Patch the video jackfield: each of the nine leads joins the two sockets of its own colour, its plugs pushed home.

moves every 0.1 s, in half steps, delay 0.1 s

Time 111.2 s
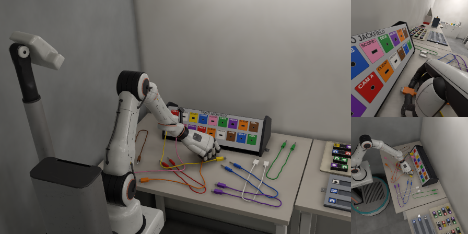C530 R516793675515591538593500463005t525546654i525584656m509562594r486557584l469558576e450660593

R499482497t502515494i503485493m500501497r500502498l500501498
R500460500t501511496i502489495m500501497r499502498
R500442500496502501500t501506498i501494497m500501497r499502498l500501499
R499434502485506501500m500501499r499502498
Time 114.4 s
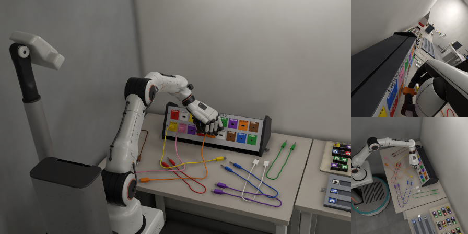C530 R519775686503600498590496457006t524547654i526584656m509564589r486562579l468560572e454673606

Rt502511496i502489495
Rt502512496i502487494
Rt503514495i503486493
Rt503518492i503482490m500500501r500500501
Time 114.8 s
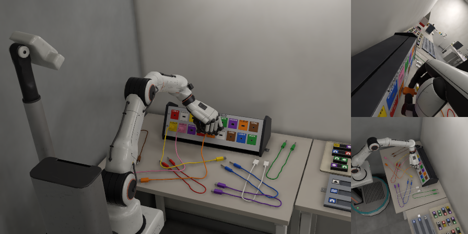C530 R519775686503600499590497457005t524547654i525584656m509564589r486562579l468560572e454673606

R501502503t504526487i505475484
R501504503t505527487i506474484
R502504505t505528486i506472483
R502504505m500500499r500500499
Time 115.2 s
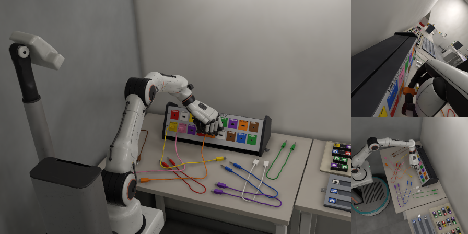C530 R519775686503600499590497457005t524548654i525584656m509564590r486561580l468560572e454673606

hold
hold
R500504506498496495500
R500504506496496492500
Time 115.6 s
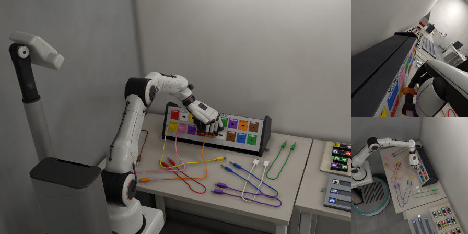C530 R519775686503600499590496457004t523548653i525584656m509564589r486561579l468560572e453673607

R500504506501502503500
R501504504504506512500
R501504504501500504500
R500504506494492492500
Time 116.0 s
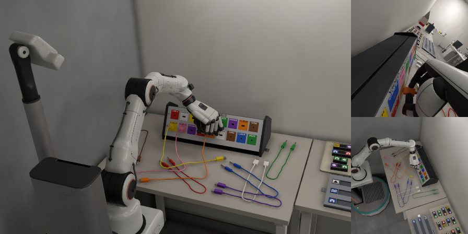C530 R519775687501600500590499456004t523549653i525584656m509564589r486561579l468560572e454673606

R500504506499498497500
R500504506503506510500
R500504506499500502500
R500506506495492490500
